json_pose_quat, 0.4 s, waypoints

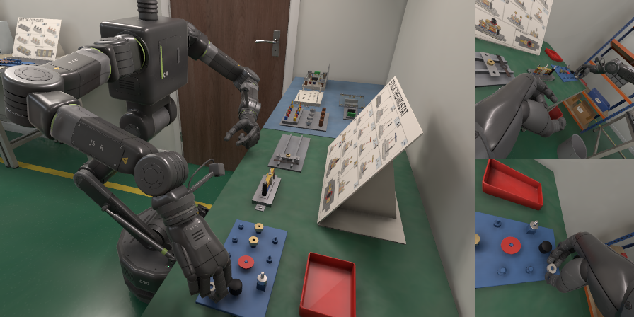R 481 -635 25, 0 0 -100, 86 -52 0, 15, tips 15 30 125, 24 59 125, 6 61 126, -10 40 66, -22 39 60. L 367 -153 70, -42 -88 -21, -90 43 0, 19, tips 15 -23 125, 15 -71 125, 6 -44 74, -10 -40 66, -21 -39 60. Base. Camera 628 -962 491, -25 83 -50, 95 30 1
{"right": {"position": [0.481, -0.635, 0.025], "rotation": [0.000, 0.871, 0.491, 0.000], "gripper": 0.015, "thumb": [0.015, 0.030, 0.125], "index": [0.024, 0.059, 0.125], "middle": [0.006, 0.061, 0.126], "ring": [-0.010, 0.040, 0.066], "little": [-0.022, 0.039, 0.060]}, "left": {"position": [0.367, -0.153, 0.070], "rotation": [0.533, 0.415, -0.657, 0.334], "gripper": 0.019, "thumb": [0.015, -0.023, 0.125], "index": [0.015, -0.071, 0.125], "middle": [0.006, -0.044, 0.074], "ring": [-0.010, -0.040, 0.066], "little": [-0.021, -0.039, 0.060]}, "base": [0.000, 0.000, 0.000]}

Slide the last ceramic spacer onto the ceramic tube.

{"right": {"position": [0.481, -0.636, 0.045], "gripper": 0.006, "thumb": [0.015, 0.036, 0.123], "index": [0.023, 0.056, 0.125], "middle": [0.006, 0.058, 0.125], "ring": [-0.010, 0.040, 0.063], "little": [-0.021, 0.039, 0.057]}, "left": {"gripper": 0.020, "index": [0.014, -0.071, 0.125], "middle": [0.006, -0.044, 0.075], "ring": [-0.010, -0.041, 0.066]}}
